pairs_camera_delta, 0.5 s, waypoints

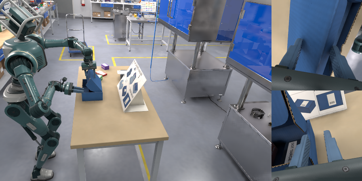R -405 0 1501, 95 16 26, 15 51 -85, 27. L -360 -109 1591, 3 86 50, -98 12 -16, 52. Base. Camera 1686, 7 -87 -48

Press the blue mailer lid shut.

R: position x=+76 y=+24 z=-33 rotation rx=-3.1 ry=-14.4 rz=+23.9 grip=-27 | L: position x=+0 y=+1 z=+0 rotation rx=+0.1 ry=+0.1 rz=-0.1 grip=+7 | base forward=+0 left=+0 turn_left=+0.0
